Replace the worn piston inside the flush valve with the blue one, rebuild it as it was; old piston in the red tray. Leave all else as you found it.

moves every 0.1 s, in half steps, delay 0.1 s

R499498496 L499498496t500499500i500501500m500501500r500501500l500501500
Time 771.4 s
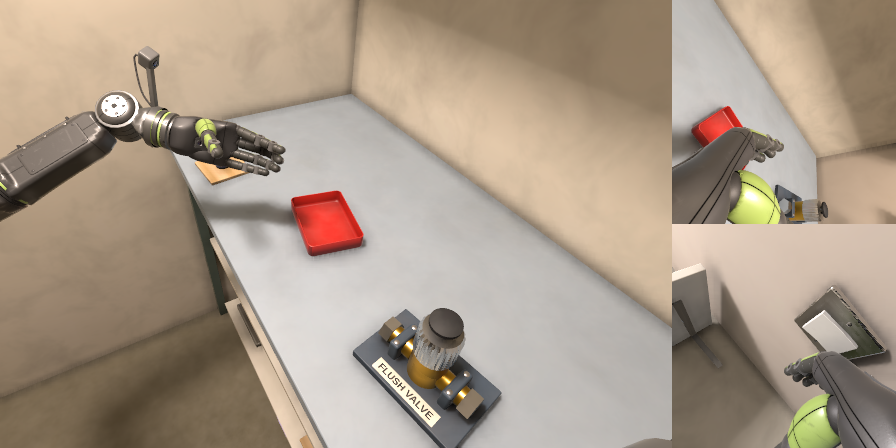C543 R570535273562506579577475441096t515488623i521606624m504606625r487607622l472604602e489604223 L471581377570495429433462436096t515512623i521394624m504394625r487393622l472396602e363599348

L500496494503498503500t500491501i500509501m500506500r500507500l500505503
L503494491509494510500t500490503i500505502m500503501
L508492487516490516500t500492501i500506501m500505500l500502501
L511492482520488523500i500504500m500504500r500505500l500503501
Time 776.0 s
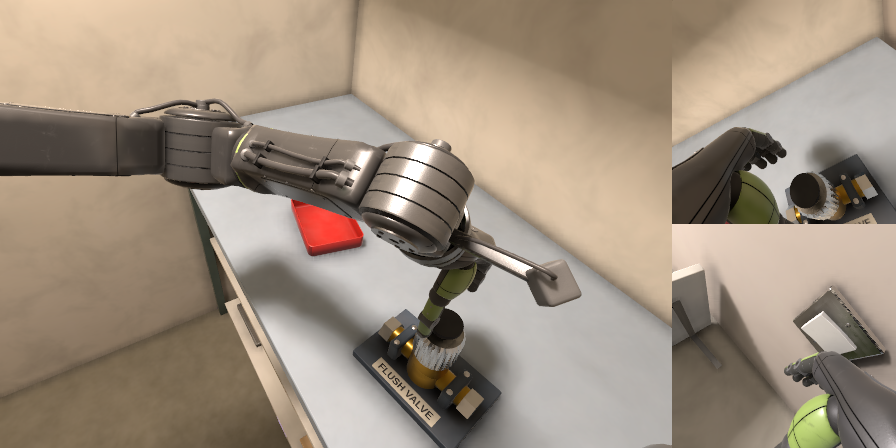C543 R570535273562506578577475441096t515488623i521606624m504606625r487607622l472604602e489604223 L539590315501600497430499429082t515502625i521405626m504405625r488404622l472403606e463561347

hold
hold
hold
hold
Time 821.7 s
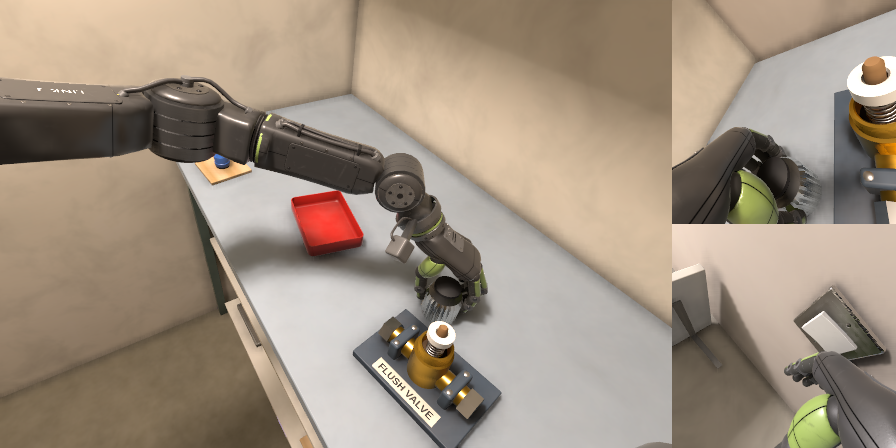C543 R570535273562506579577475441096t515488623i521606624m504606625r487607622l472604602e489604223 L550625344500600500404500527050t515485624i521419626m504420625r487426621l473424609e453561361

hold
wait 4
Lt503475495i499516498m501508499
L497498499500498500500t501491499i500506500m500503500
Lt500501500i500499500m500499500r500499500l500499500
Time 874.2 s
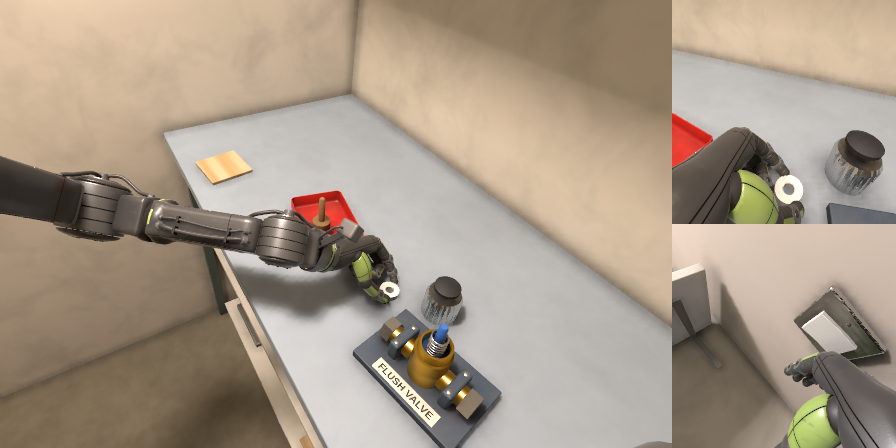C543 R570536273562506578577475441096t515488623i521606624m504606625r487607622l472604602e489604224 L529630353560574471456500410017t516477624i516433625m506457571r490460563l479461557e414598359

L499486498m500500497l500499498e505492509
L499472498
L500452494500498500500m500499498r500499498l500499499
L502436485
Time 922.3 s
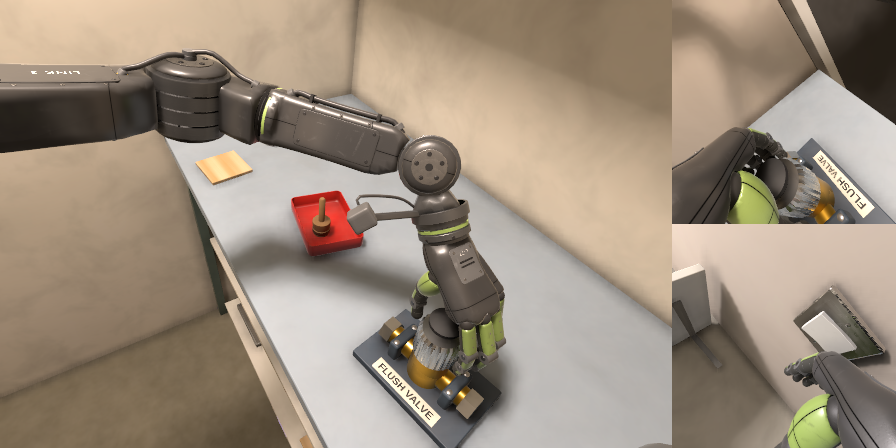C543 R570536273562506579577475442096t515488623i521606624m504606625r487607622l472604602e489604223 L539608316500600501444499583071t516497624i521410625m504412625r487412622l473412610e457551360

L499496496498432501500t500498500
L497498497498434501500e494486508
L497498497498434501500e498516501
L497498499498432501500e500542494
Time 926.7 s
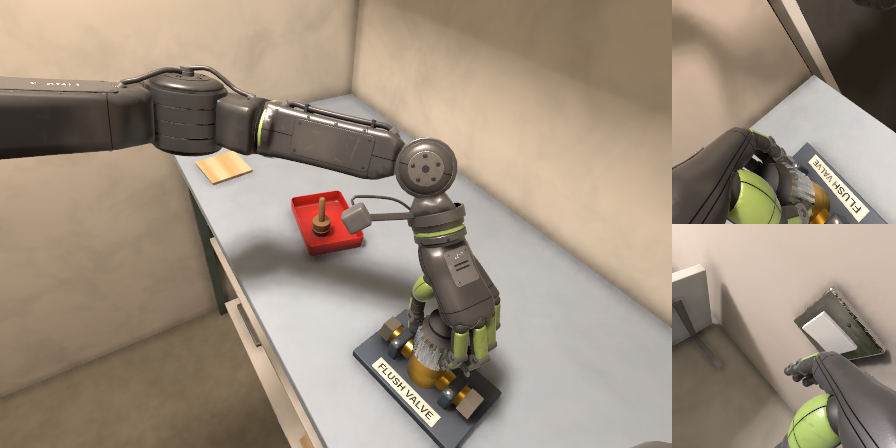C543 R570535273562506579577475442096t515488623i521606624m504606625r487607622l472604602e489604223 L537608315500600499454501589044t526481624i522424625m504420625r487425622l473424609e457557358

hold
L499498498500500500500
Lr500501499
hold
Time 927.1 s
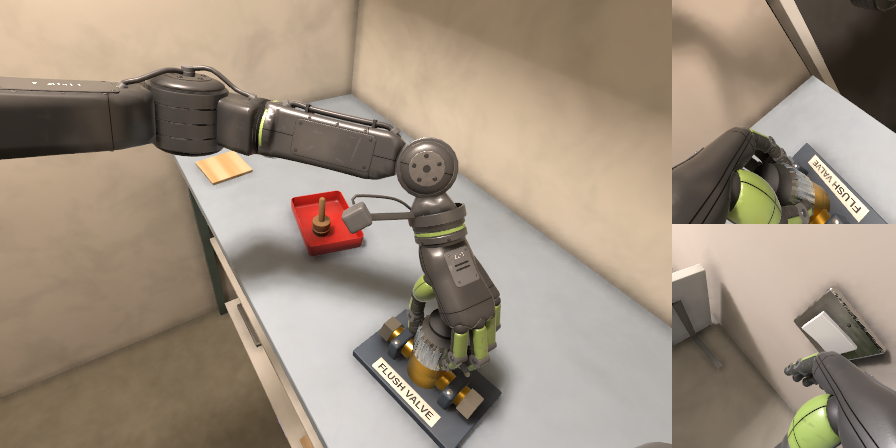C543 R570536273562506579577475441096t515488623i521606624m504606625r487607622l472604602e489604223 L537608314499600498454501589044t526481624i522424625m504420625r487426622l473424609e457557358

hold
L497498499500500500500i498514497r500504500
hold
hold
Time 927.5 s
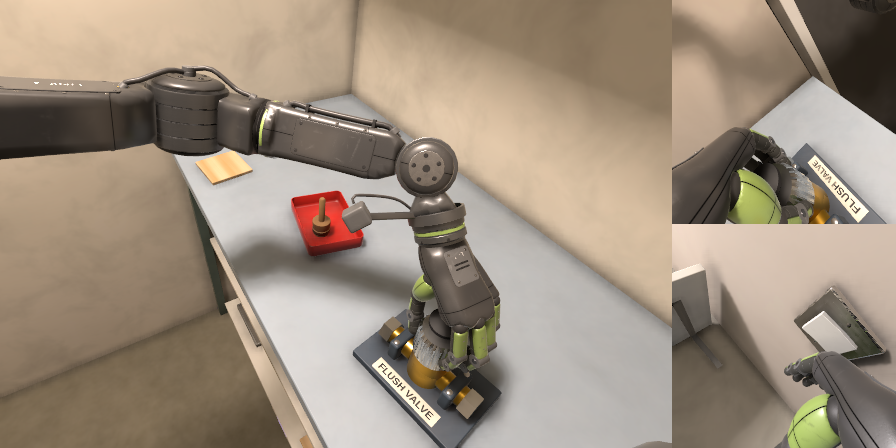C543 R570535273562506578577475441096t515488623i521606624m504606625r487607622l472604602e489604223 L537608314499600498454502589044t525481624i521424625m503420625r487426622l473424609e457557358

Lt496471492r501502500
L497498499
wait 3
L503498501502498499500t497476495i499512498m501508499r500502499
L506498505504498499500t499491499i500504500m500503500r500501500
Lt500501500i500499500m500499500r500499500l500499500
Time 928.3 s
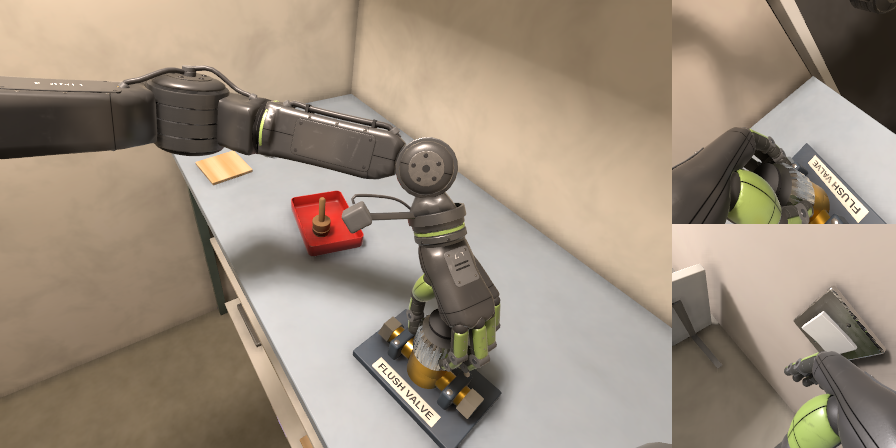C543 R570535273562506578577475441096t515488623i521606624m504606625r487607622l472604602e489604223 L537608314499600498454501589045t525482624i521424625m503420625r487426622l473424609e457557358

L504496505t499502500i500497500m500497500r500497500l500497500
L503478503502500499500t499504500i499495500m500495500r500494500l500494500
L501454502t494516500i499485500m500485500r500483500l500486499
L495426497502500499500t489523499i499479499m500483500r500480500l500483497
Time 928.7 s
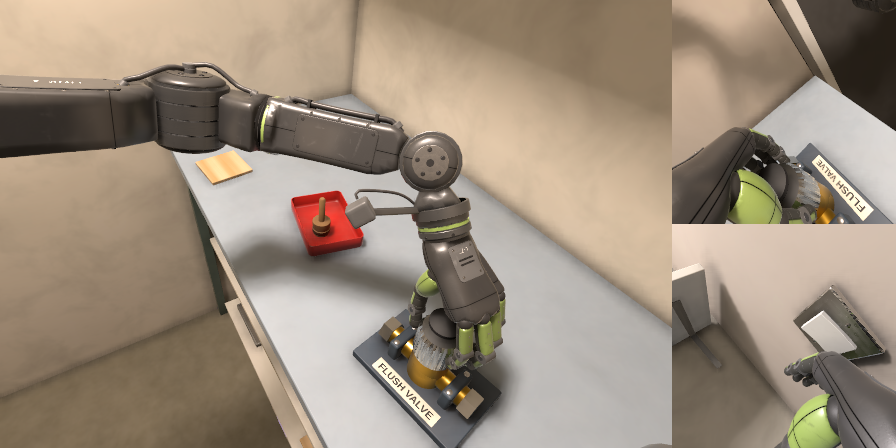C543 R570536273562507578577475441096t515488623i521606624m504606625r487607622l472604602e489604223 L538603315500600499454501589059t525489625i521417626m503413626r487418622l472416610e457554358

L486412494503500495500t489519499i500486500m501490500l500487497
L471424488510500484500t494507499r501492499l500493497e476460537
L459450482515500474500t498499500i500501500e461468548
L454474479516500470500t500497501e457482545
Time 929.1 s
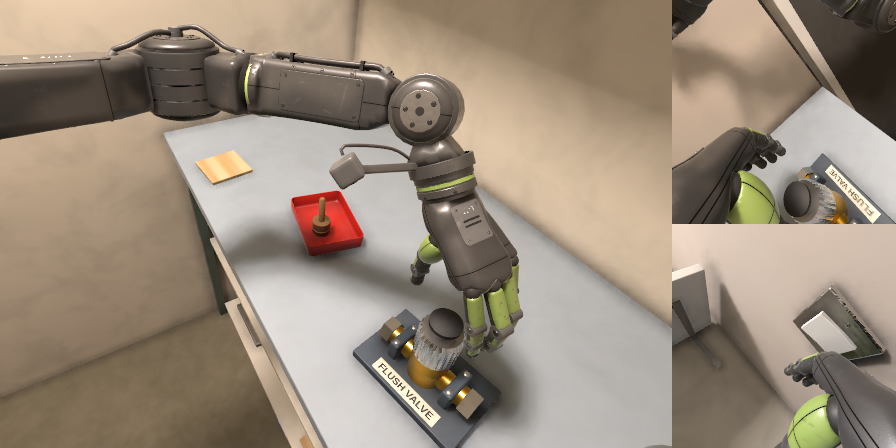C543 R570536273562506579577475441096t515488623i521606624m504606625r487607622l472604602e489604223 L535589313509600504454500589089t515506624i521402626m504403626r487403622l473404607e455548363

L451490478515500468500t500498501e456488541
L450500476517500467500e462492533
L452500475517500467500
L452500475515502468500
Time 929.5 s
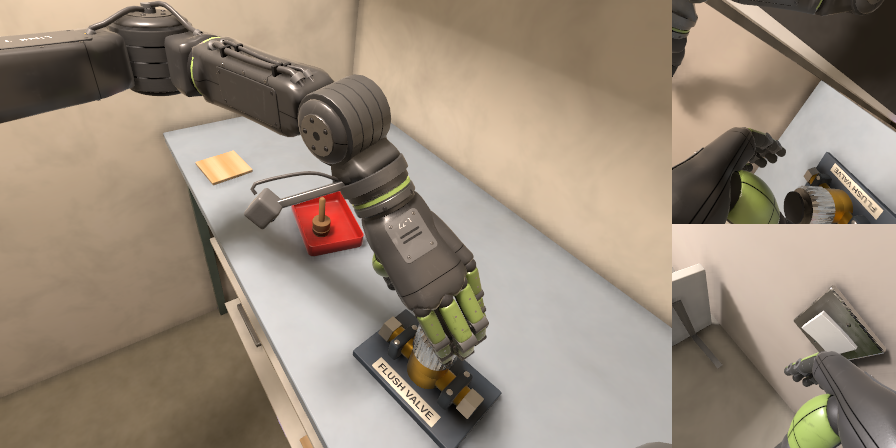C543 R570535273562506579577475442096t515488623i521606624m504606625r487607622l472604602e489604223 L525587309533593517454500589085t515504625i521403625m504403626r488402621l473406607e445544372

L452502475515502468500
L452504475517500467500
L453504477517500467500
L455500478517500467500
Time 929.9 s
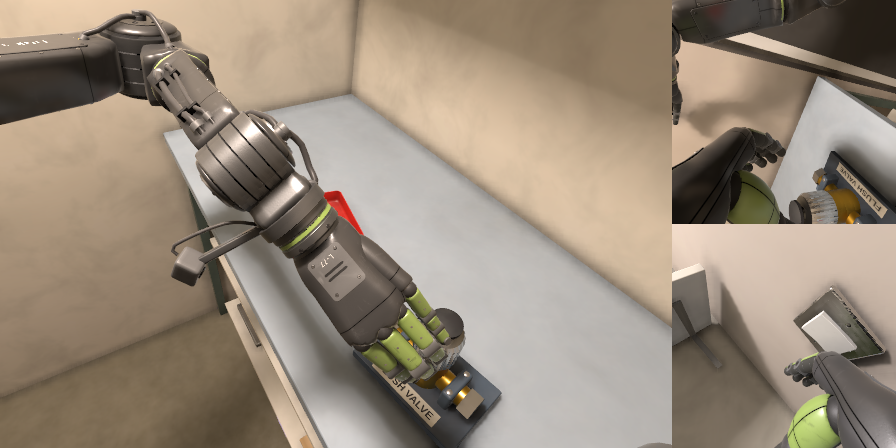C543 R570536273562506579577475442096t515488623i521606624m504606625r487607622l472604602e489604223 L516587304554579527455501589085t515503625i521403625m504403626r488402621l473406607e440547376

L458500480516500470500
L467500483512500477500
L477500488509500482500
L487498493e501506497
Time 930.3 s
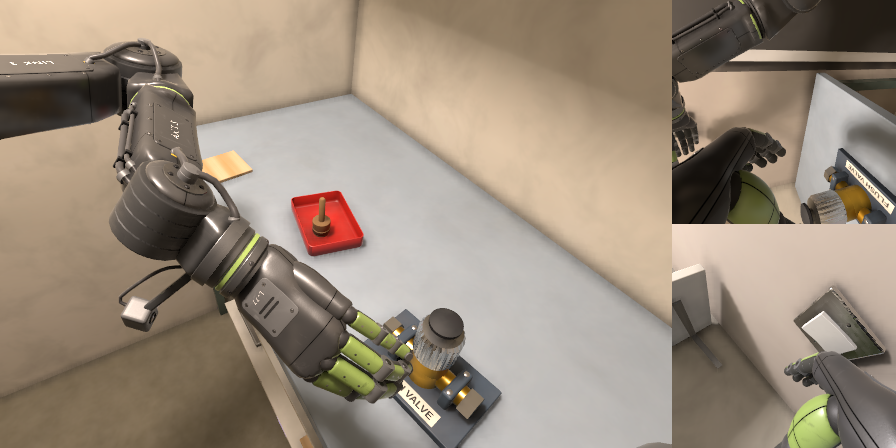C543 R570535273562506579577475441096t515488623i521606624m504606625r487607622l472604602e489604223 L508587300570563535455501589085t515503625i521403625m504403626r488402621l473406607e437557376

hold
hold
hold
hold
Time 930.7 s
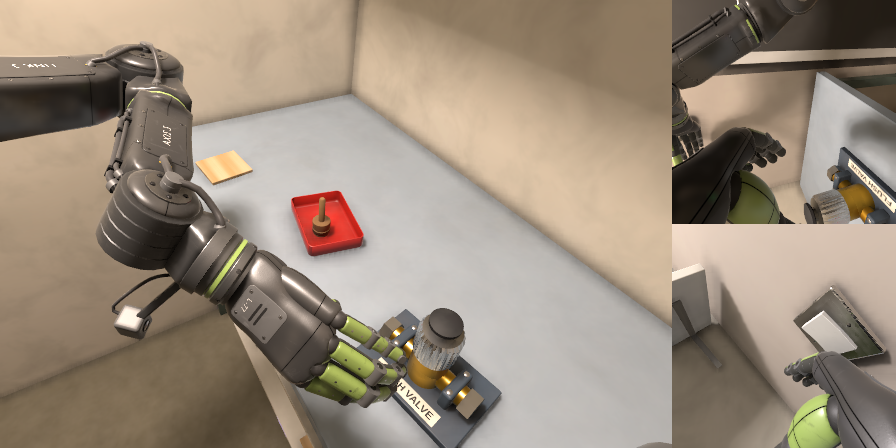C543 R570536273562506579577475441096t515488623i521606624m504606625r487607622l472604602e489604223 L508587300570562535455501589085t515503625i521403625m504403626r488402621l473406607e438556376

hold
hold
hold
hold
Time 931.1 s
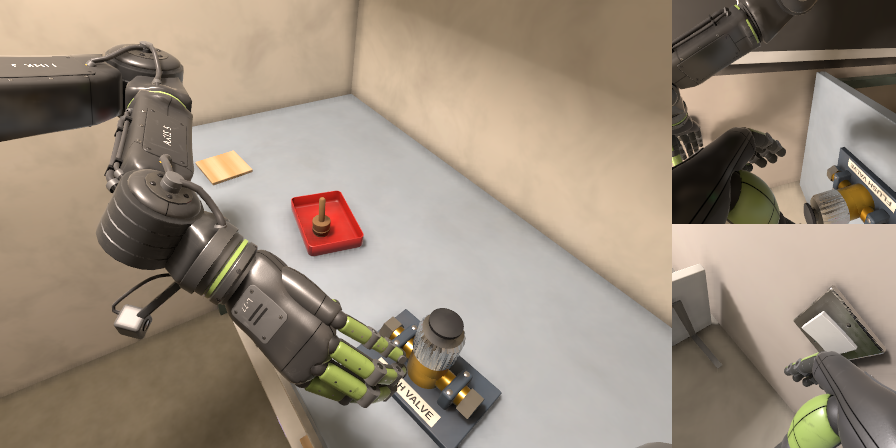C543 R570535273562506579577475441096t515488623i521606624m504606625r487607622l472604602e489604223 L508587300570562535455501589085t515503625i521403625m504403626r488402621l473406607e438556376

hold
hold
hold
hold
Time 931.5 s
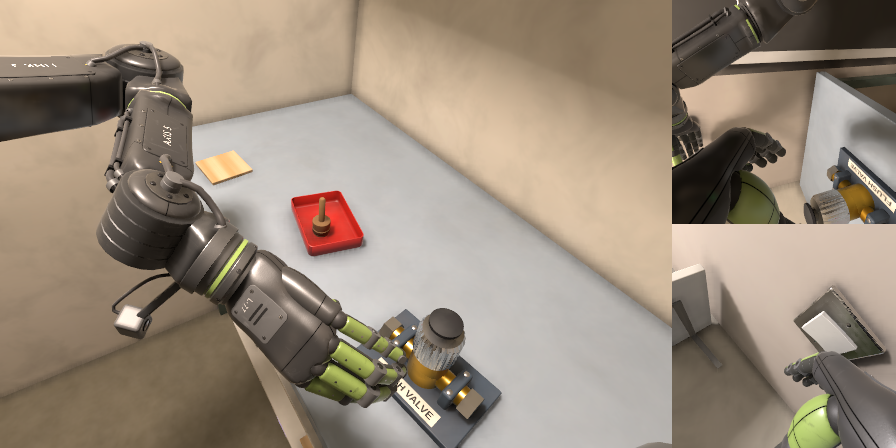C543 R570535273562506579577475441096t515488623i521606624m504606625r487607622l472604602e489604223 L508587300570562535455501589085t515503625i521403625m504403626r488402621l473406607e438556376

done
